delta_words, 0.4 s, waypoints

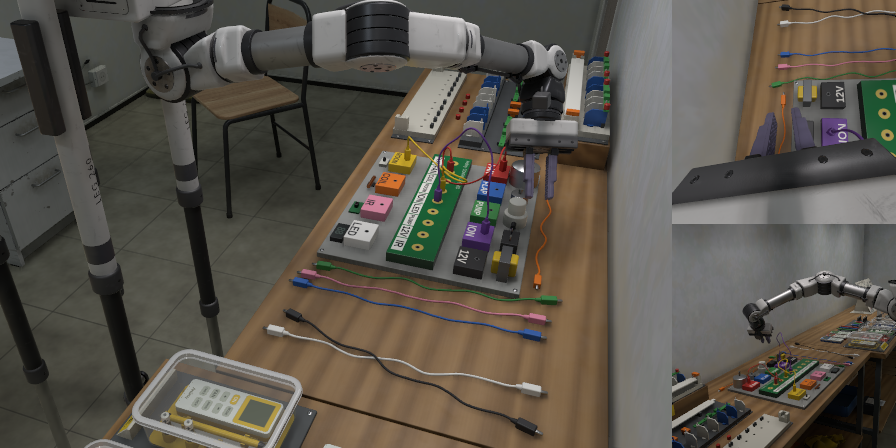R 343 542 919, -8 75 -66, -99 0 11, 22. Base. Camera 677, 0 55 83, 100 0 0

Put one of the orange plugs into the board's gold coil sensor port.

R right 15 down 54 near 33 tipnear 9 cw 11 tipleft 2
